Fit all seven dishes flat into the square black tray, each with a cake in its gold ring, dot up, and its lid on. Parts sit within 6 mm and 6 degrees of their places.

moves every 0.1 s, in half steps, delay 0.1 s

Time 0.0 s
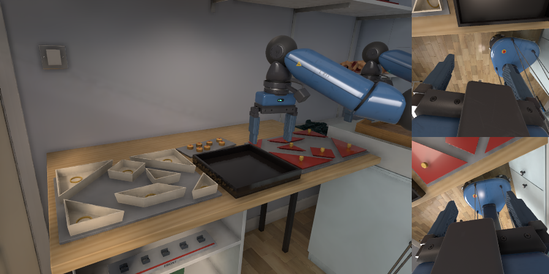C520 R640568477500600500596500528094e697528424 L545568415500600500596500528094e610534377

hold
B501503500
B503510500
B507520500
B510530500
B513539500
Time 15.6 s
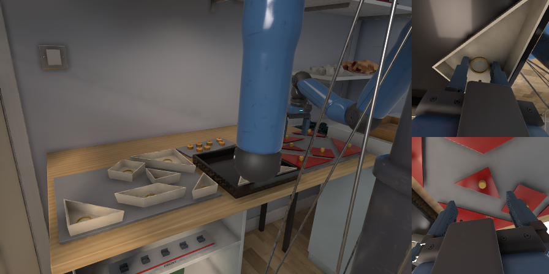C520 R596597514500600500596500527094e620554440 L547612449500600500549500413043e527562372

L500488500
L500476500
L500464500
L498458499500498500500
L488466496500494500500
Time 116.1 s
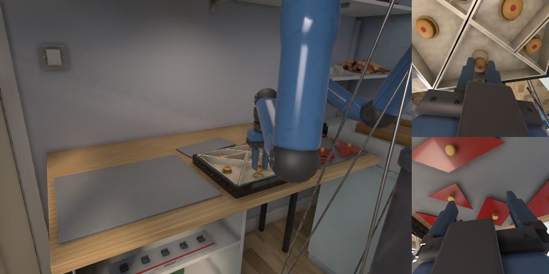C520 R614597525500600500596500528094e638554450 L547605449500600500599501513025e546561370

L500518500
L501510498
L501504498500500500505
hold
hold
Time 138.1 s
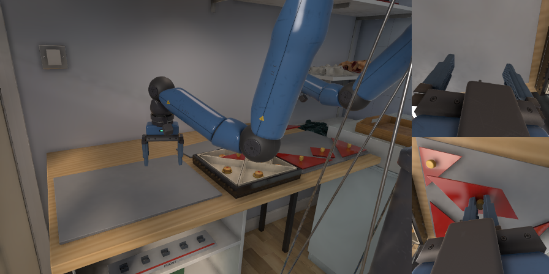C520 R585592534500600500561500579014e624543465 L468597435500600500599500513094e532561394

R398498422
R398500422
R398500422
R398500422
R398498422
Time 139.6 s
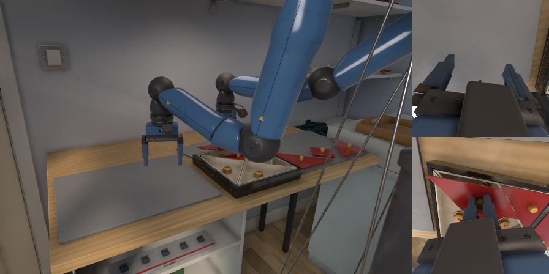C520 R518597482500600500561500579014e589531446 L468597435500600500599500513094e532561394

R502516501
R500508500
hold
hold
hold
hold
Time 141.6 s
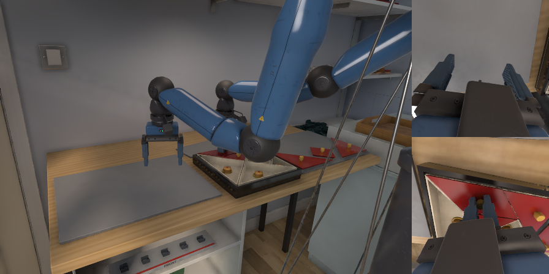C520 R518604482500600499562500579014e588530447 L468597435500600500599500513094e532561394

hold
R500500500
hold
hold
hold
R500480500
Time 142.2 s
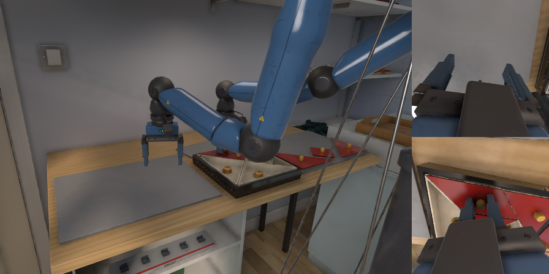C520 R518604482500600500562500579026e588530447 L468597435500600500599500513094e532561394

R502462501
R509466508500502500500
R519480518498504499506
R533488537498508499500
R549492556500514500500
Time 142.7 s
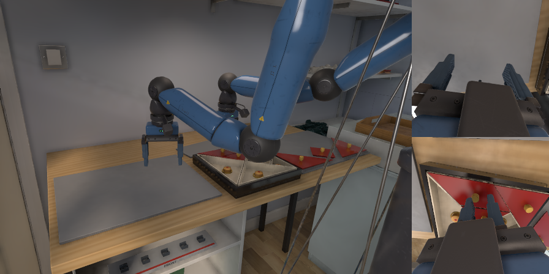C520 R520597484500600499563501578026e590532447 L468597435500600500599500513094e532561394

R565496572500518500500
R573498580500518500500
R577500585501520498500
R577502585501520498500
R575504584501520498500
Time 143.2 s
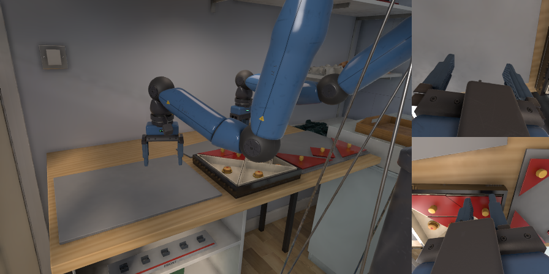C520 R537596504500600499575500566032e600537455 L468597435500600500599500513094e532561394

R574510583500520500500
R567524576500518500500
R557536562503514499500
R540534545503510499500
R523526526500506500500
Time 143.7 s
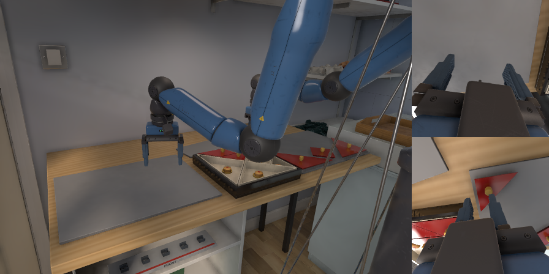C520 R557603526500600500585500552032e608535465 L468597436500600500599500513094e532561394

R509512511
hold
R500498500
hold
R500502500
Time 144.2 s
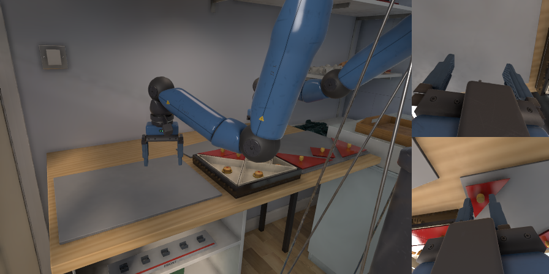C520 R559605529500600499586500550032e609534467 L468597435500600500599500513094e532561394

R500508500
R500516500503502499500
R500520500
R500520500500500500474
R499512502
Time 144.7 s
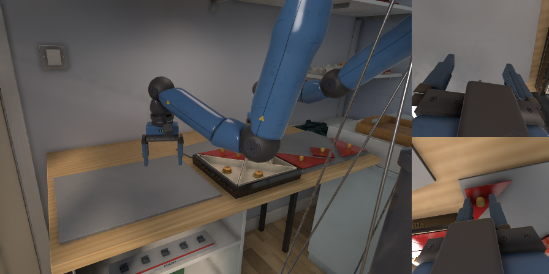C520 R559609529500600500587499550032e608534467 L468597435500600500599500513094e532561394

R502506501
hold
hold
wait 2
R500486500
R500472500
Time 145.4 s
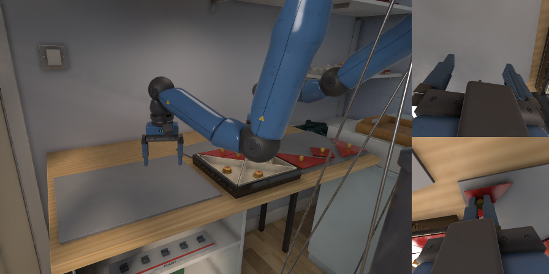C520 R559610529500600500587500550014e608533468 L468597435500600500599500513094e532561394

R501460498
R499454497
R498448499
R499450497
R502462487500496500500
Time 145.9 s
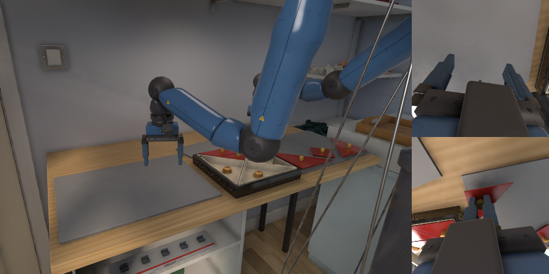C520 R559599529500600500587500550014e609535466 L468597435500600500599500513094e532561394

R505478472500490500500
R508488447500480500500
R510494419498472499500
R512498399498466499500
R516500387500462500500
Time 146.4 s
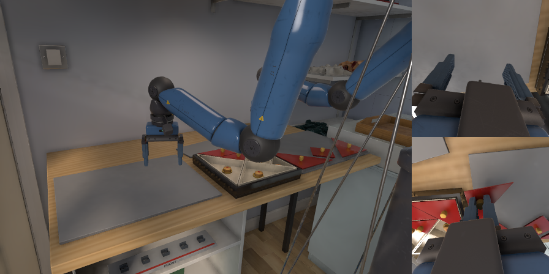C520 R561593517500600501579500562014e613543457 L468597436500600500599500513094e532561394

R516500382500460500500
R516500382498458499500
R516502382498458499500
R515504384498460499500
R514506393498462499500
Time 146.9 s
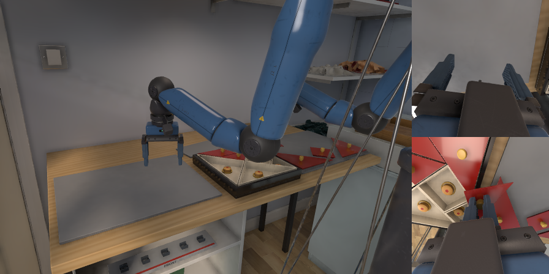C520 R565593486500600501550499586014e624556436 L468597435500600500599500513094e532561394

R512508409498468499500
R507510437498478499500
R505512462498486499500
R503520482
R501528496
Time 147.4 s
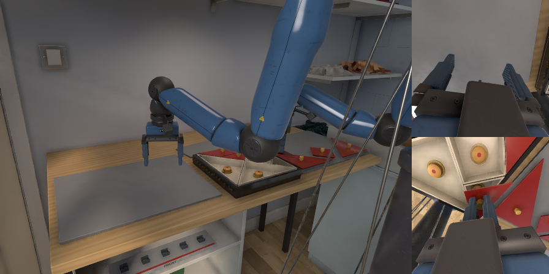C520 R568595465500600501528499596014e633560425 L468597435500600500599500513094e532561394

R500526500
R500516500
R500508500
hold
hold
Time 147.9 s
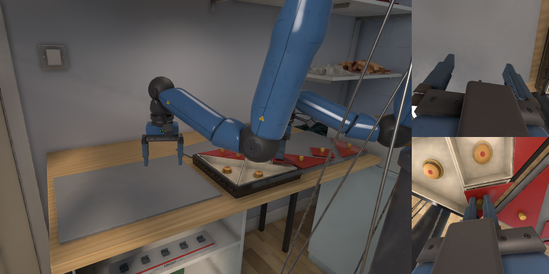C520 R568601464501600500526500596014e634560424 L468597435500600500599500513094e532561394

hold
R501506498
R501512498
R501512498
R501510498
R500508500
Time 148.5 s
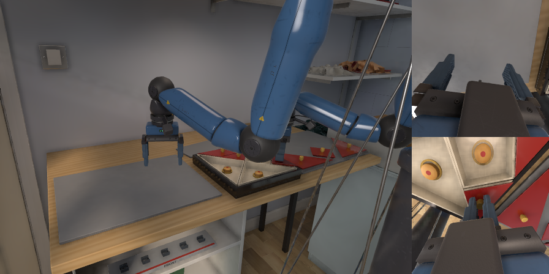C520 R568603464501600500526500596014e635561424 L468597435500600500599500513094e532561394

R500504500502500501512
hold
R500502500
hold
hold
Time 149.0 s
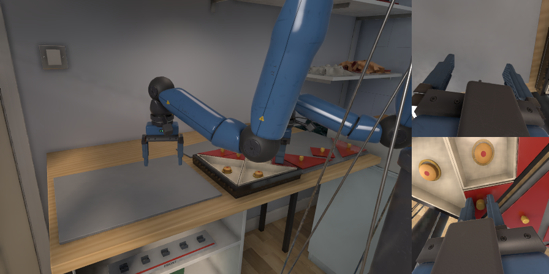C520 R568604464500600501526499596026e636561424 L468597435500600500599500513094e532561394

hold
R500478500
R502460501
R513464506500506500500
R526476515500514500506
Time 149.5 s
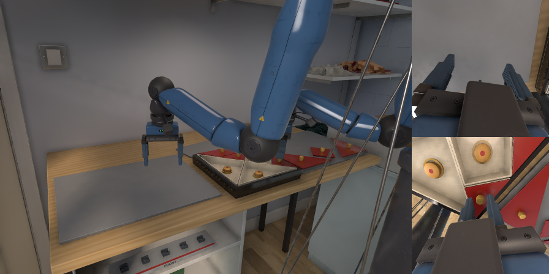C520 R568600464500600501526499596026e635561424 L468597435500600500599500513094e532561394

R552486531501524498500
R576492545503534499500
R593498555504544501500
R603498562506548499500
R606500564506550499500
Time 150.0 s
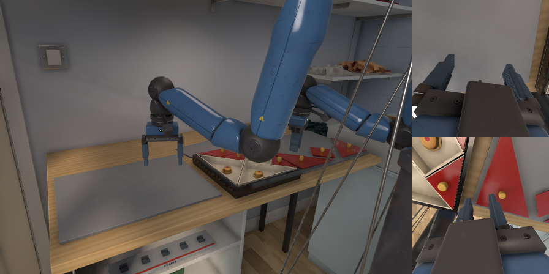C520 R584596473500600503551498586032e642562422 L468597435500600500599500513094e532561394

R605500566507550500500
R605500566507550500500
R606500564507552500500
R608500565506552502500
R607500567506550502500
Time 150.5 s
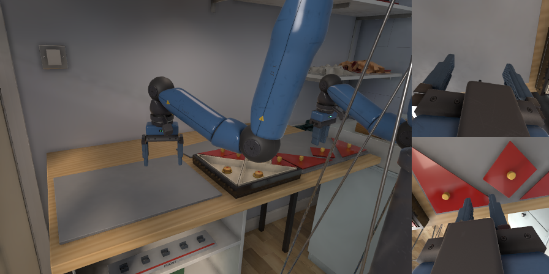C520 R613596491501600507585495552032e648562419 L468597435500600500599500513094e532561394

R607500567506550502500
R607500567509550501500
R607504567508550503500
R605510566508550503500
R597522560508546503500
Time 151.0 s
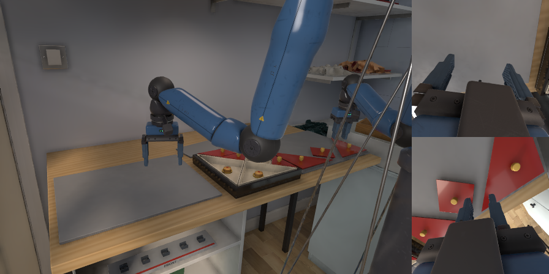C520 R643596509502599512600497507032e649562426 L468597435500600500599500513094e532561394

R584534551506540502500
R560534537504528501500
R537528523504516501500
R516514511502508501500
hold
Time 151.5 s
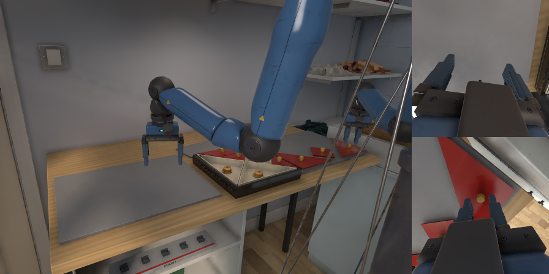C520 R663604521504599515597500475032e652560434 L468597436500600500599500513094e532561394

R500500500
hold
R500500500
hold
R499504502
R499514502501500498500
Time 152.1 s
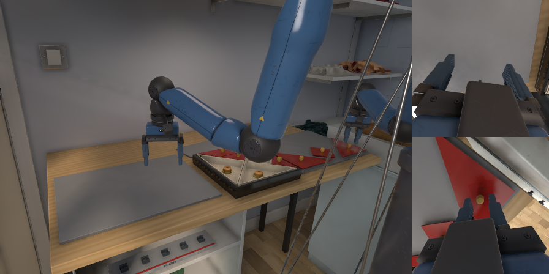C520 R663605521504599515597500474032e652560434 L468597435500600500599500513094e532561394

R497520501
R497522501
R500516500500500500475
R500510500
R500504500
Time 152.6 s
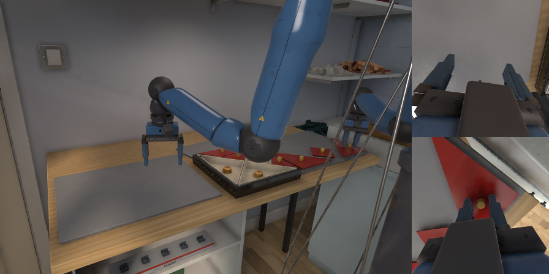C520 R663609522505599515597499474032e652560434 L468597435500600500599500513094e532561394

hold
hold
hold
hold
hold
R500488500
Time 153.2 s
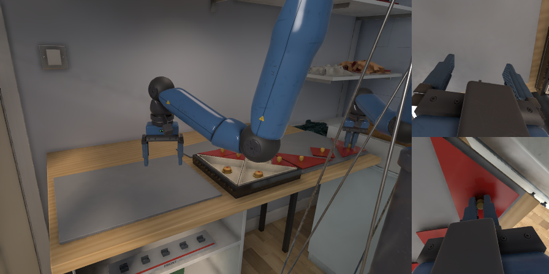C520 R663610522505599515597500474015e652560434 L468597435500600500599500513094e532561394

R500474500
R500462500
R498454499500498500500
R489442492500492500500
R474438485500486500500
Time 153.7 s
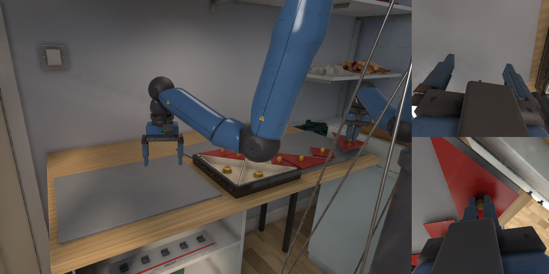C520 R662601521505599516597499475015e652560434 L468597435500600500599500513094e532561394

R450452470500472500500
R426466456500458500500
R408482443499448502500
R400492438499442502500
R395498434500440500500
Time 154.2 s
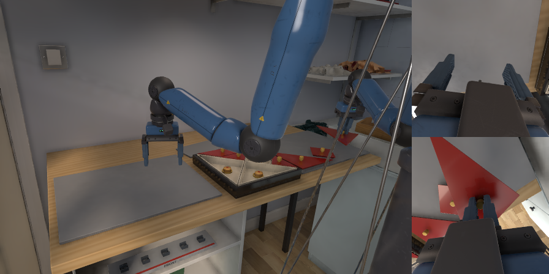C520 R644591510499599516599499511015e649561428 L468597435500600500599500513094e532561394

R395500434500438500500
R395502434499438502500
R395500434499438502500
R393500433499438502500
R393500433499440502500
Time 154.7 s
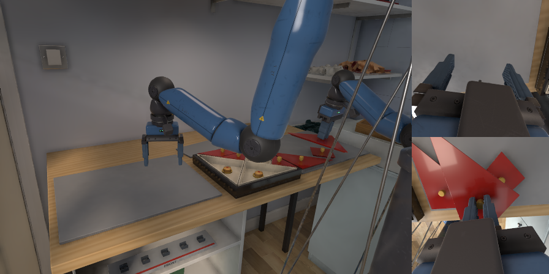C520 R615591492491599513577499564015e649562417 L468597435500600500599500513094e532561394

R394502431499440502500
R396500432499438502500
R395500434499438502500
R394500431497438501500
R394500431499438502500
